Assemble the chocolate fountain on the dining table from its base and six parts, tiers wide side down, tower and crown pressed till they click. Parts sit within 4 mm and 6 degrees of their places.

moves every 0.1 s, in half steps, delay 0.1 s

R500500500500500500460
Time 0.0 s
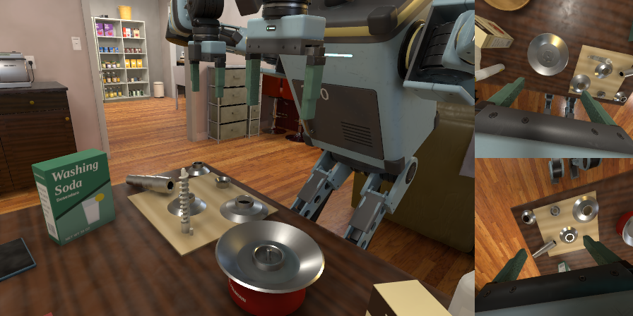C521 R484530447500600500560499420110e456486519 L519523364500600501440500580110e586478328

R498506486500498502460 L510500489
R496514465498494502460 L523500471
R490524436495486505460 L541500448
R486534413492476509473 L558500430
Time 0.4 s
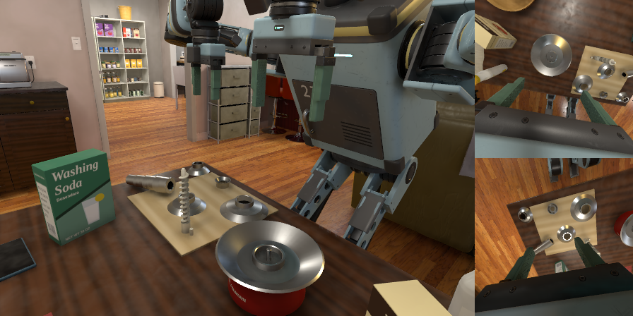C521 R483532442499600498563499422071e455487516 L522523360500600500440500580110e589479327

R486540398490470511500 L568500420
R485542394488468512500 L570500416e587512488
R483542392484466512500 L570500416e586510494
R485542394484464512500e506522436 L568500418
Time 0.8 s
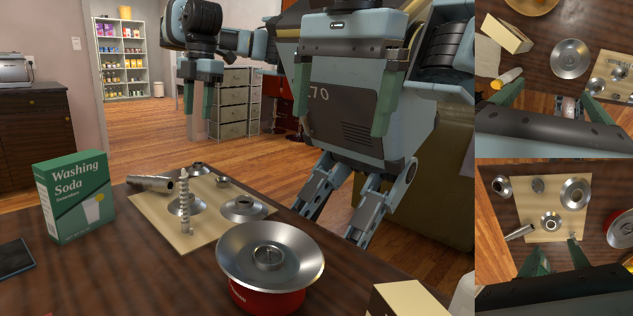C521 R479541420493599490579500439051e454491499 L537523342500600501440499580110e608483323

R487544396484466510500e510520437 L566500420
R487548396485470508500 L566500420
R488548411489480506500 L555502434
R490546436495490503500 L538502455
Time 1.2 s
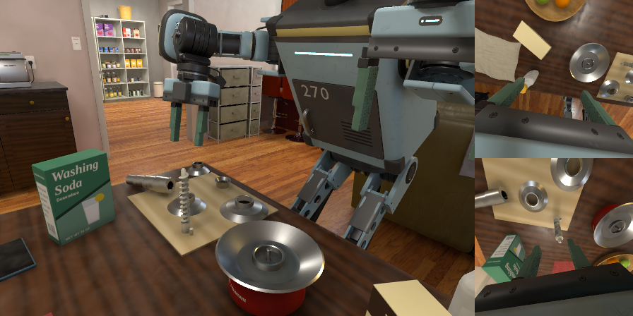C521 R477551397490597477591499459051e456496485 L551523324500600501440499580110e625486323

R494532465 L520498477
R496514487498500500500 L508498491
hold
R500498500
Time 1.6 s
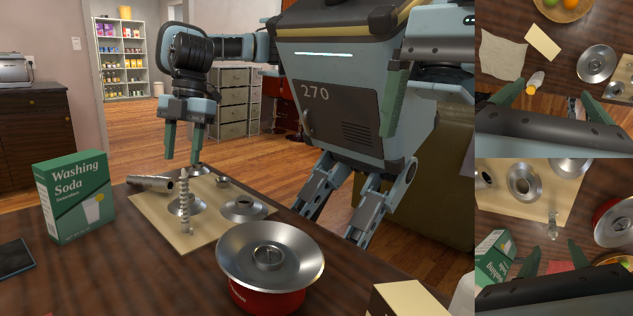C521 R475557391490597476592500461051e458501478 L555523320500600500440500580110e630488323

hold
hold
R500526498
R501552496
R502560498
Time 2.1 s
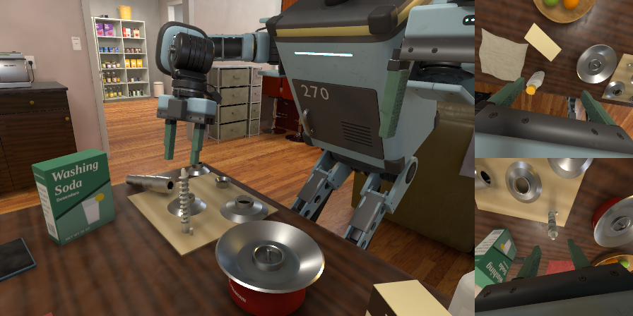C521 R476559390490596476592500461051e458502478 L555523320500600500440500580110e630488323

R500556500e502524500
R500554500e502522498
R500546500e502522498
R500526500
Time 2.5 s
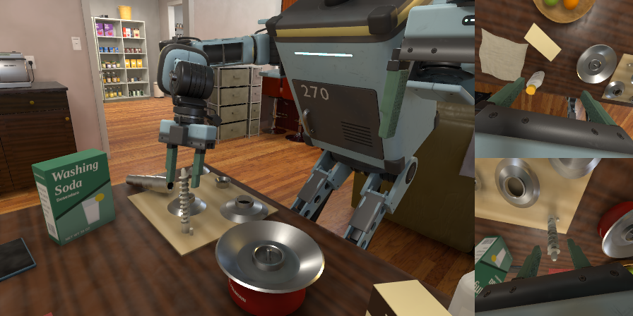C521 R476571390490596476592499461051e459508477 L555523320500600500440500580110e630488323

hold
R500500500
hold
R500500500498500500464
R500500500
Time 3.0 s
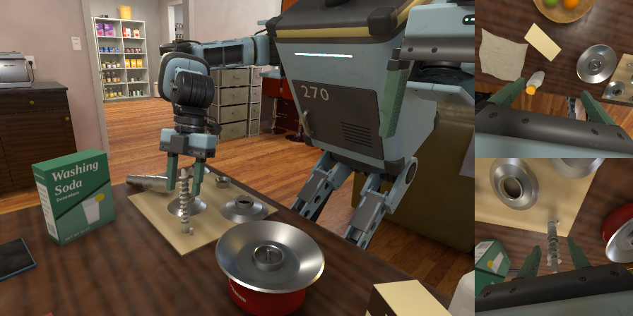C521 R476575390490596476592499461051e459510477 L555523320500600500440500580110e630488323

hold
hold
hold
hold
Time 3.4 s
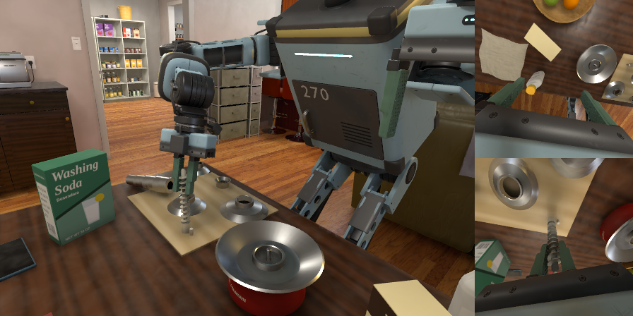C521 R476575390490596475592499461020e459510477 L555523320500600500440500580110e630488323

R500496500
R500470500
R502438498
R514416488500494500500
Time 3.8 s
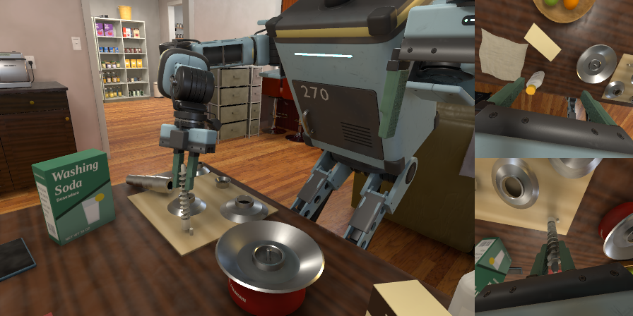C521 R476572390490596475592499461020e459509477 L555523320500600500440500580110e630488323

R530412477502484500500e509450471
R552428454502470500500e518458452
R571450435500458500500e532474430
R583470426500456500500e541488422
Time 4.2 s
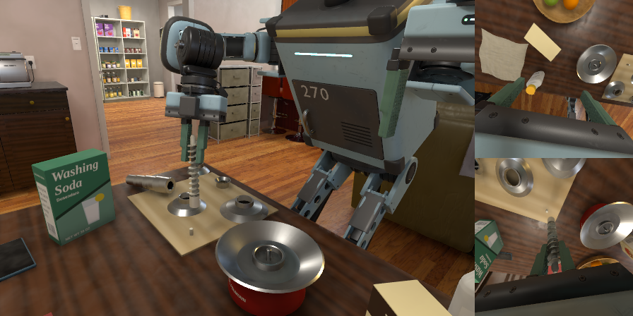C521 R484554383495596474597499477020e461499472 L555523320500600500440500580110e630488323

R586474423500458500500e550490419
R585488425500464500500e556498420
R585494425498470500500e561500423
R583502426498482500500e567502428
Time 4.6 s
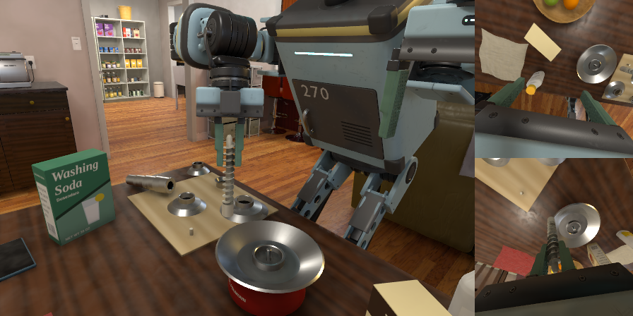C521 R503549366502597474600499507020e471497454 L555523320500600500440500580110e630488323

R578504430
R557514447
R533522469
R514516486
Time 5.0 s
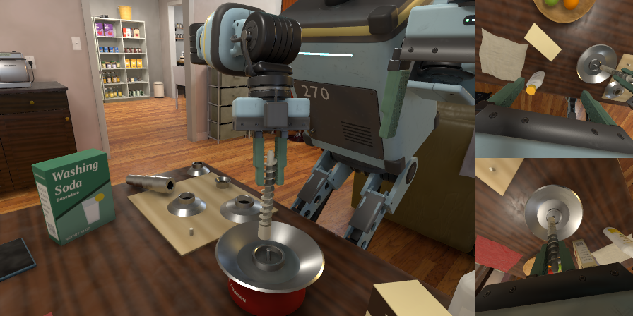C521 R517550353504597474599499512020e486498439 L555523320500600500440500580110e630488323

hold
hold
hold
R500504498
R501510496
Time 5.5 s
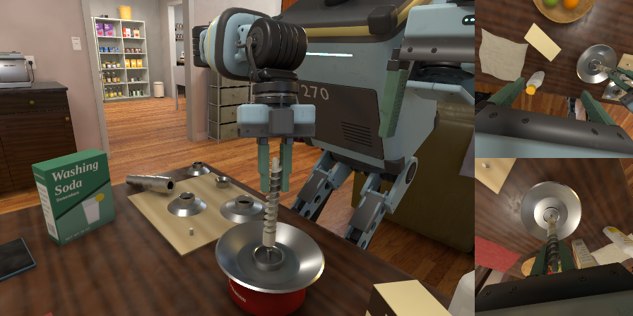C521 R519552351504596473599499512020e488500438 L555523320500600500440500580110e630488323

R501522496
R500530498
R500534500
R500534500500500502500
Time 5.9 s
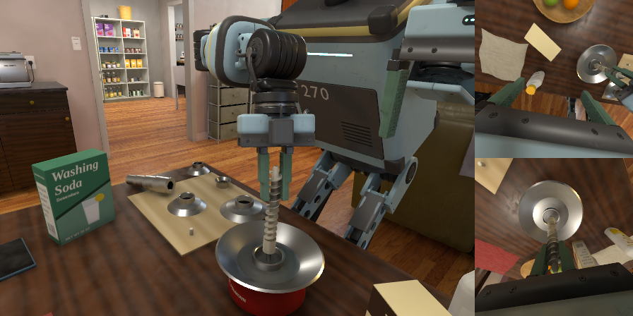C521 R520557351504596474599499512020e489502437 L555523320500600500440500580110e630488323

R500520498
hold
hold
R498502500498500500538
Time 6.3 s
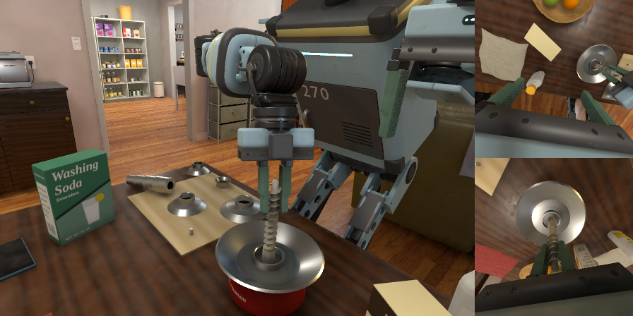C521 R520561351503597474599500512020e489505437 L555523320500600500440500580110e630488323

R498502502
R499500504
R501494508
R496476524e477478515
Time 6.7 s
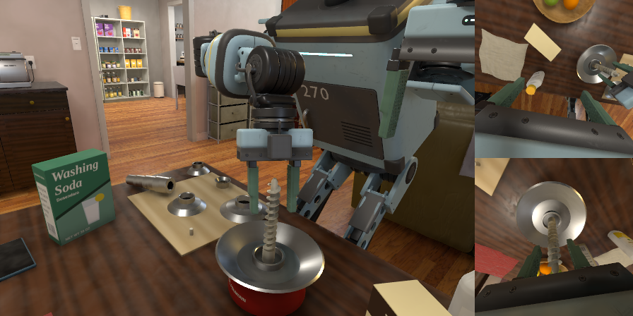C521 R519561351504596474599500512057e489505437 L555523320500600500440500580110e630488323

R493460541
R482452562500498500500
R469452578498494500500
R446468584496488499500
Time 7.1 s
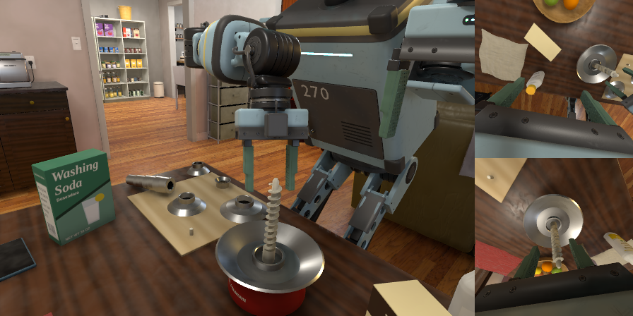C521 R518554360503596473599500512058e480500444 L555523320500600500440500580110e630488323

R427492585494480497500e424502595
R420510582492474497500e428514608
R418518580490472496500e439526612
R420524578488470496500e451532616
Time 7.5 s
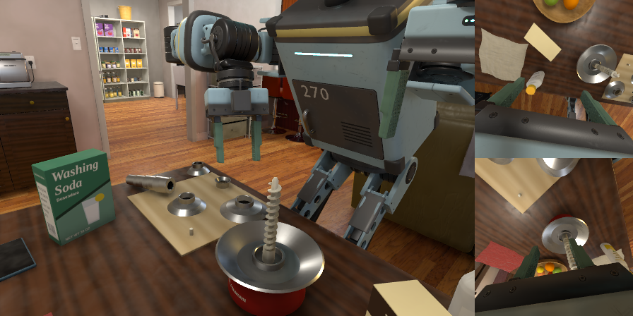C521 R503551378508595469597500526058e464500465 L555523320500600500440500580110e630488323

R421528576489470494500e460528619
R421530576489470494500
R421532576489470494500
R423532577491470492500
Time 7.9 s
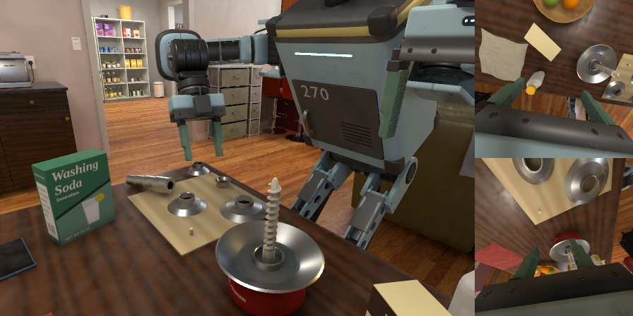C521 R485556396519591463588500547058e455507491 L555523320500600500440500580110e630488323

R422532579491470492500
R422530579491470492500e504516578
R422530579489470492500
R422530579489468492500
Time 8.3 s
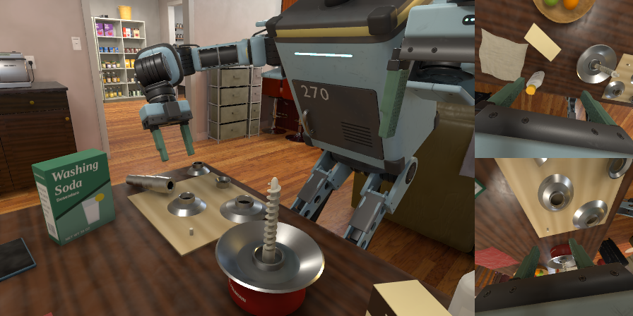C521 R468563413533587463576500565058e455512511 L555523320500600500440500580110e630488323

R422532579491468490500
R425536577493470491500
R427542575493470491500e504514503
R428554571493474493500e502516488
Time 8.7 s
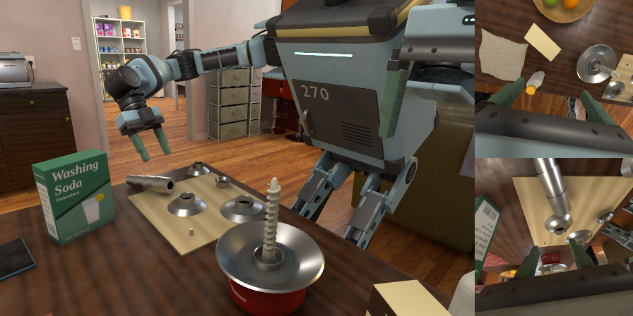C521 R451571431547581466559500581058e457517519 L555523320500600500440500580110e630488323

R435564562495482495500
R452564547499488496500
R469554531
R484530514500498502500
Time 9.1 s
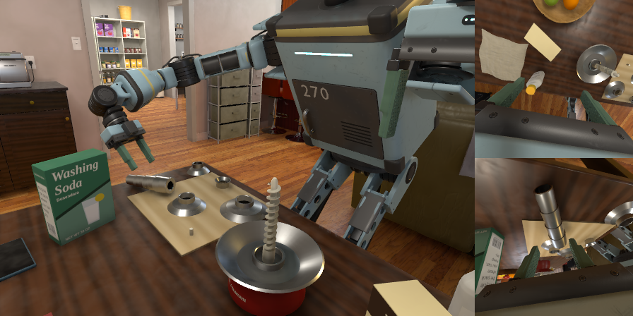C521 R437584445556577471546500589058e457522515 L555523320500600500440500580110e630488323

R495510503 L500500500
hold
hold
R506524499
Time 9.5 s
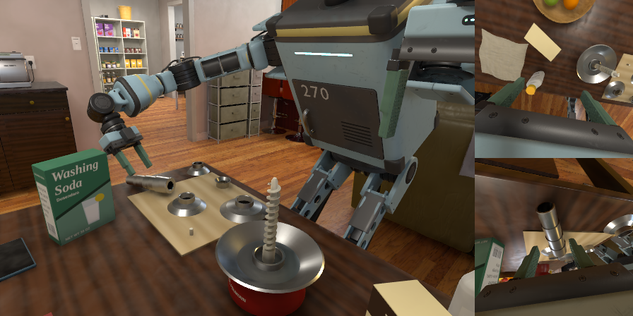C521 R435588447556577471545500589058e458524514 L555523320500600500440500580110e630488323

R511550498
R509558497
R504550499
R500530500502500502500
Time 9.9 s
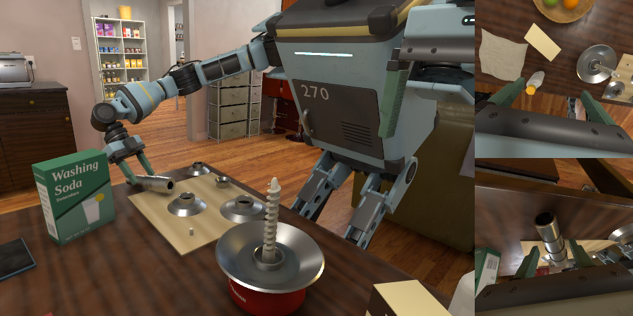C521 R437596446556578471545500589058e459528512 L555523320500600500440500580110e630488323

hold
R500500500
hold
R500500500500500500465
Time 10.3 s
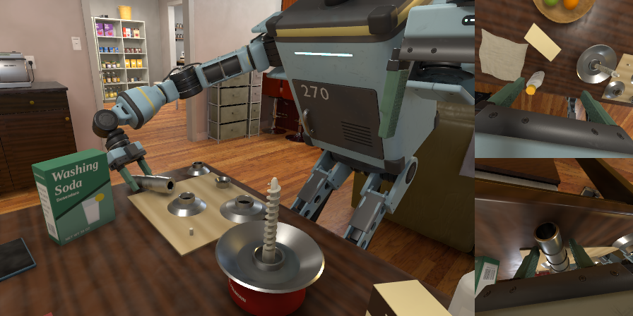C521 R437600446555578472545500589058e460529511 L555523320500600500440500580110e630488323

hold
hold
hold
hold
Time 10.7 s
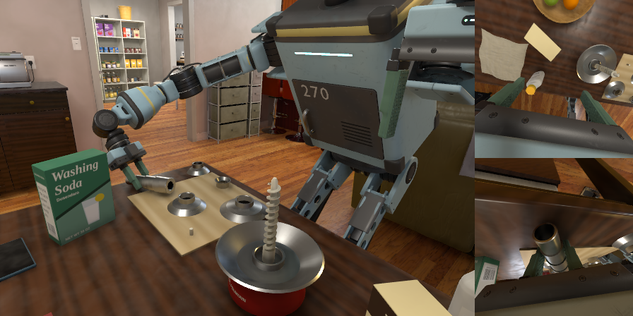C521 R437600446555578472545500589035e460529511 L555523320500600500440500580110e630488323

hold
R500494500
R500470500e492480513
R500438500500502500500e490466527
R500406498503512505500e490454549
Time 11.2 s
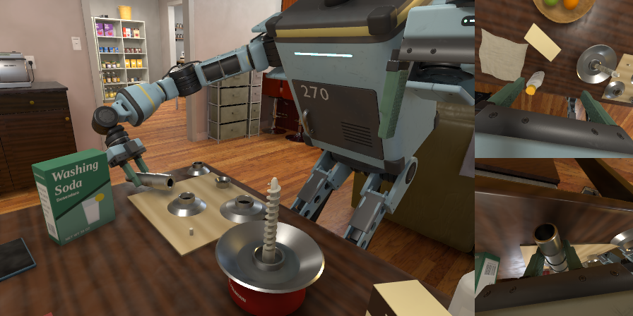C521 R437596446555579472545500589035e459527512 L555523320500600500440500580110e630488323

R499390496506526511500e492442563
R504394488513542518500
R509406479519556521500
R516424474525560520500
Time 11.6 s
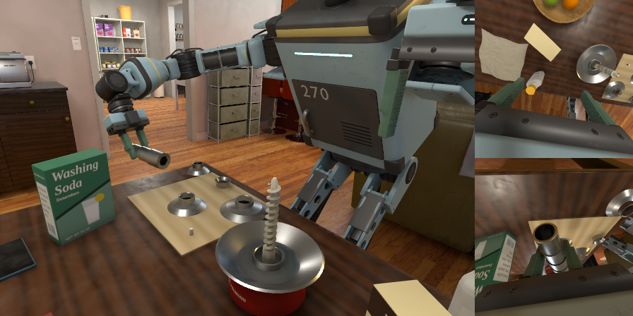C521 R437573444537587467566500575035e458515525 L555523320500600500440500580110e630488323

R521436471527560519500
R528444464530562515500
R535450459531562511500
R542456452533562509500e482464422
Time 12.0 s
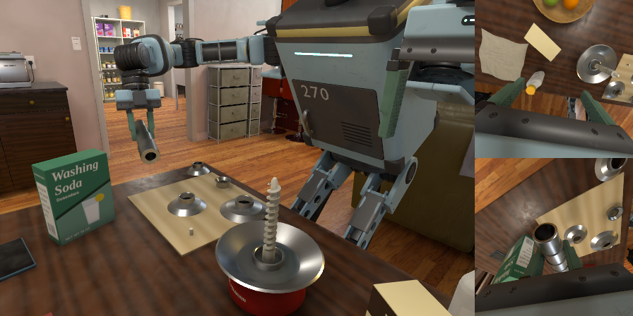C521 R442559437510597476593500537035e457506527 L555523320500600500440500580110e630488323

R549460447536564506500e485462396
R554460444536564500500e492464385
R558460443535566498500e502470377
R560460443534566493500e512474378
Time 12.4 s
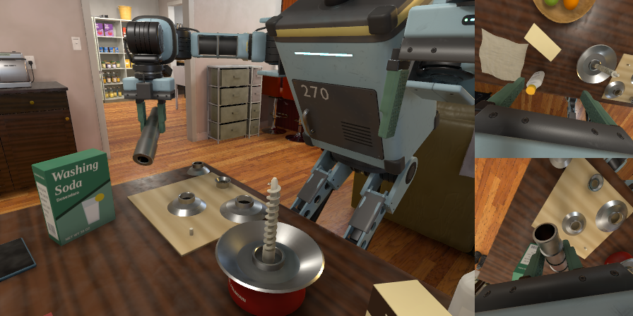C521 R452552427501600498600499495035e454499505 L555523320500600500440500580110e630488323

R564460444532564489500e521478384
R565456440531564485500e530464391
R567458438530564481500e537460401
R567458438526564478500e539464413
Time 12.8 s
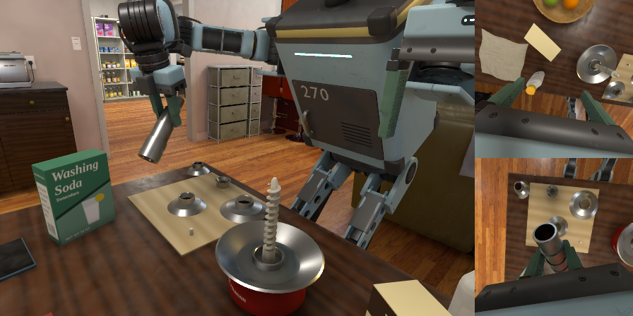C521 R467542412517596524582499443035e458492479 L555523320500600500440500580110e629488323

R567456436522564475500e537482425
R568456434521564471500e534500441
R568458430517564468500
R568456428512564465500
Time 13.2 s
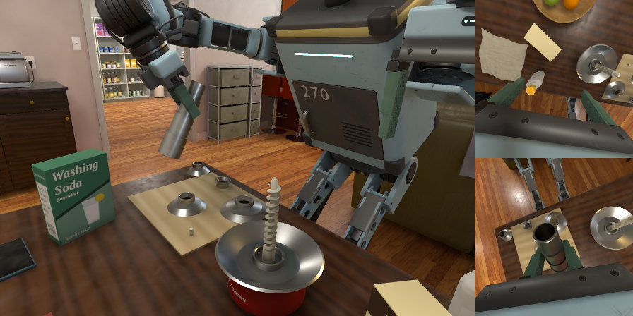C521 R482532397549584524545499411035e466488462 L555523320500600500440500580110e629488323

R567458428508564465500
R567454422504564464500
R571450414500564464500
R573454411499556469500
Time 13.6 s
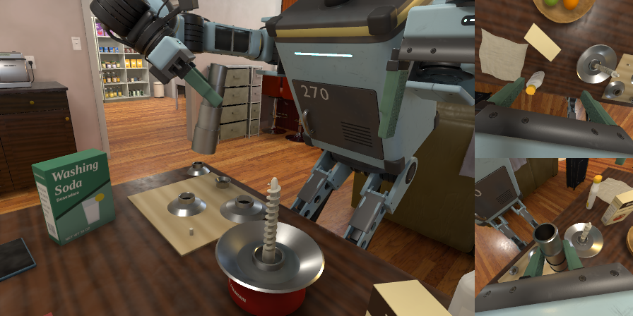C521 R498523380575566497497499400035e469492458 L555523320500600500440500580110e630488323

R576462407496546475500e511528484
R578476407496528485500e533520457
R575492413e557504434
R560508431498502500500e556496440
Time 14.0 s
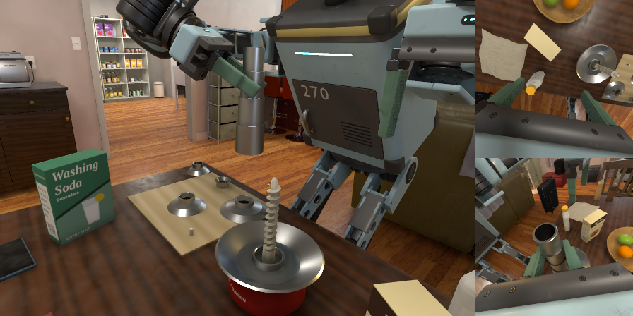C521 R514516360581553475470501405035e472497453 L555523320500600500440500580110e630488323

R540520454e541502462
R516518478e521510483
R505508495
hold
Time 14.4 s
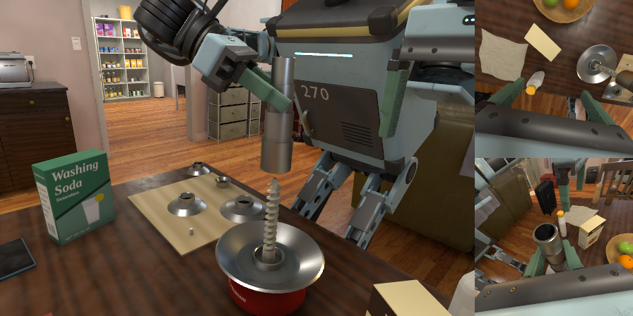C521 R522519352581553474469500405035e482497443 L555523320500600500440500580110e630488323

R500500500
hold
hold
R502502502
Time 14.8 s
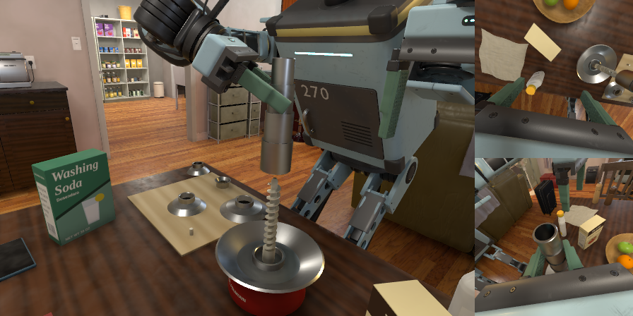C521 R522519352581553474469500405035e482497443 L555523320500600500440500580110e630488323

R504508503
R504522503
R502536500
R498556500
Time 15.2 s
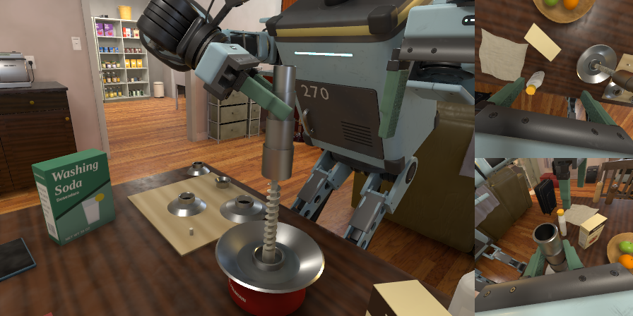C521 R522523352581553474469500405035e481499443 L555523320500600500440500580110e630488323

R498576500
R500588500500502500500e499544504
R500590500e504542501
R498586500e511542498
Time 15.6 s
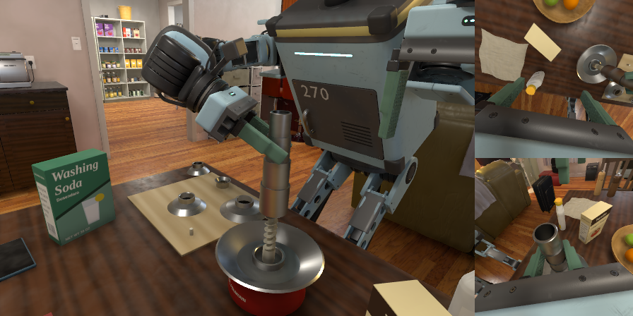C521 R522540352581553474469500405035e481508444 L555523320500600500440500580110e630488323

R500582500
R500568500
R500544500
R500522500
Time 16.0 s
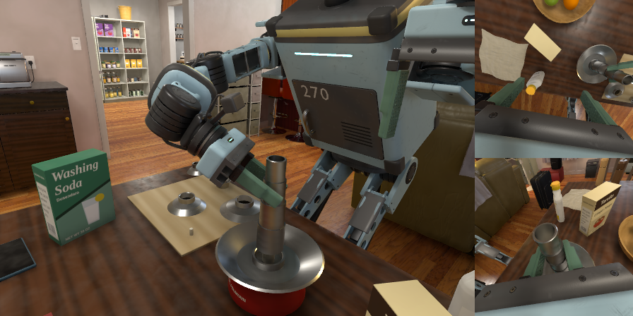C521 R522556352581553473469500405035e484517443 L555523320500600500440500580110e630488323

hold
hold
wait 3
R500500500
R500504500
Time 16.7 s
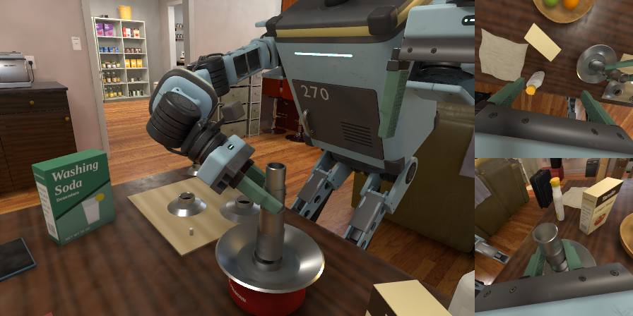C521 R522558352580553474469500405035e485518443 L555523320500600500440500580110e630488323

R500508502
R500508502
R500510500
R500510500
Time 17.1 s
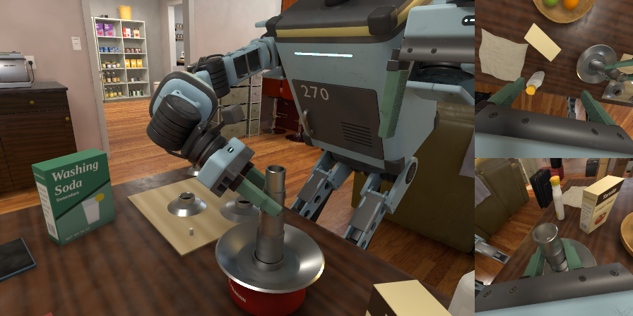C521 R522559352580553474469500405035e485519443 L555523320500600500440500580110e630488323

R500510500
R500508500
R500510500
R500510500
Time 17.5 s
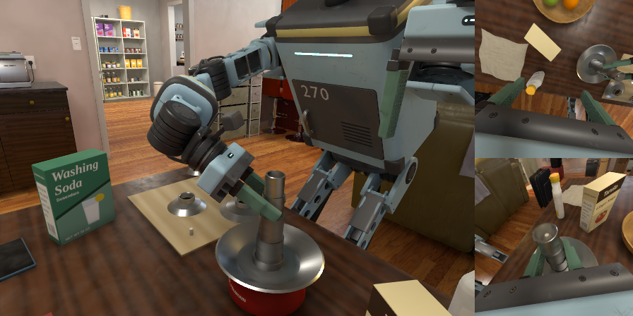C521 R522562352581553474469500405035e486520443 L555523320500600500440500580110e630488323

R500512500
R500516498
R500520498
R500524500
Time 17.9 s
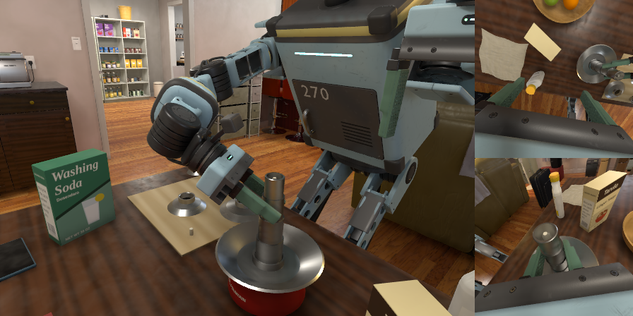C521 R522563352581553474469501405035e487521442 L555523320500600500440500580110e630488323

R500528500
R500534500
R500538500
R500542500
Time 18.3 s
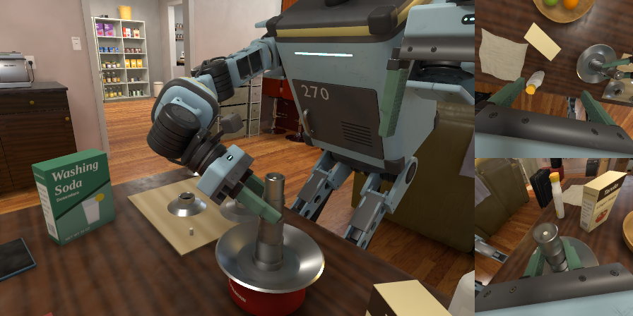C521 R522563352581553474469501405035e488521442 L555523320500600500440500580110e630488323

R500548500
R500552500
R498502498502500502500
hold
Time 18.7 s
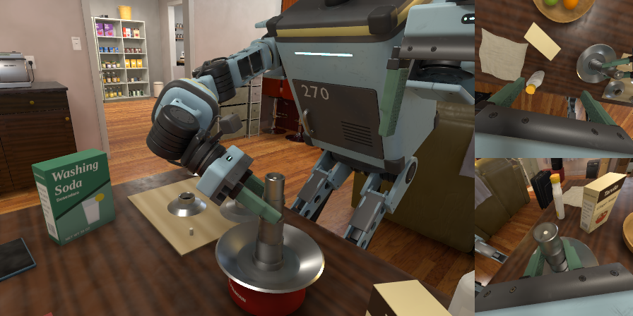C521 R522563352582551474469500405035e489521441 L555523320500600500440500580110e630488323

hold
hold
hold
hold
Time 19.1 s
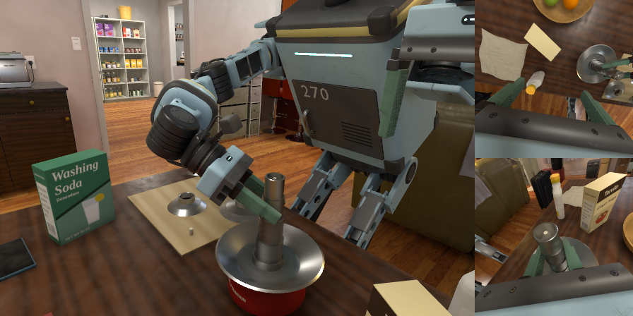C521 R522563352582552474469500405035e488522442 L555523320500600500440500580110e630488323

R500504500501500504538
R498504502
R496502501 L500502500
R491496503
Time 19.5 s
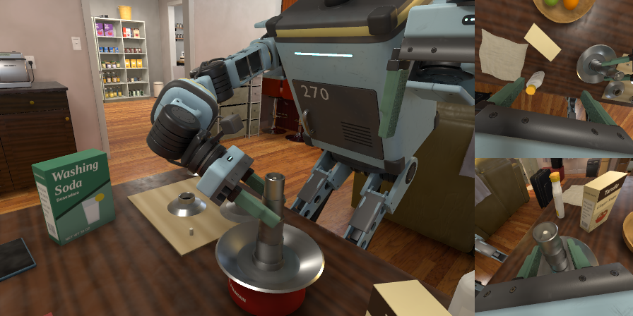C521 R522563352581553474469500405058e487521442 L555523320500600500440500580110e630488323

R476482510
R456468519500502500500
R449464542500504502500
R455470568501504504500e418482578
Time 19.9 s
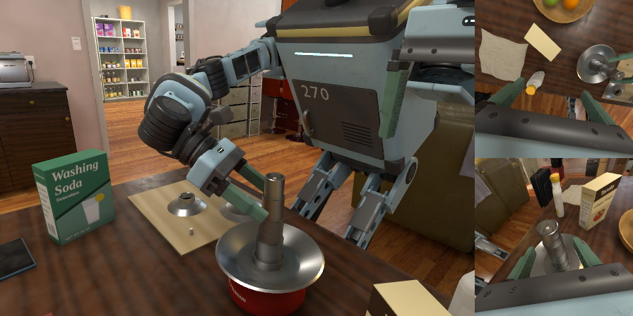C521 R517559354580553473469500405073e483520445 L555523320500600500440500580110e630488323

R471486580503506509500
R492502586504510511500
R503514592506512511500
R506524600506512513500
